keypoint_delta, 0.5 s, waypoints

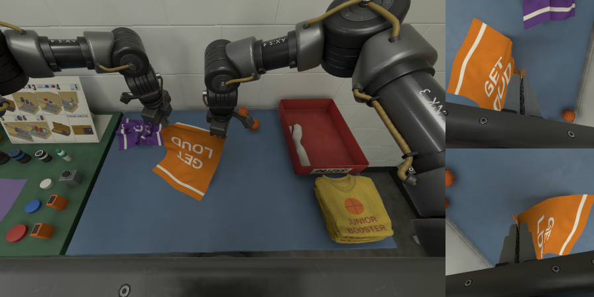R -3 491 416, -1 98 19, -25 18 -95, 3. L -213 491 468, 0 98 19, 27 -18 95, 3. Base. Head 0 54. Camera 1509, 0 81 58, 100 0 0

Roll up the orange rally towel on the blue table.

R506438526497496512505497520 L499438496496497511504497519 B500500500 E500500
